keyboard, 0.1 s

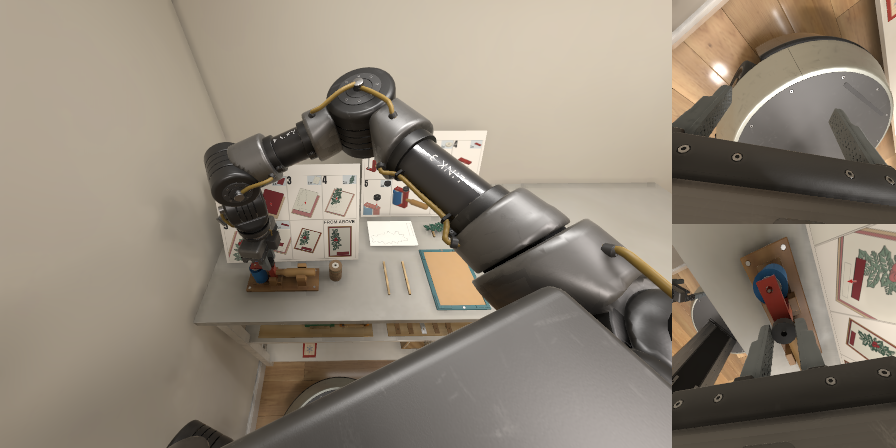R -179 511 321, 0 100 0, 13 0 99, 25. L -256 1067 -113, 17 97 19, 70 -26 67, 110. Head -22 49. Camera 1445, 0 75 66, 100 0 0

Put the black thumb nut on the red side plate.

R> e12 x6
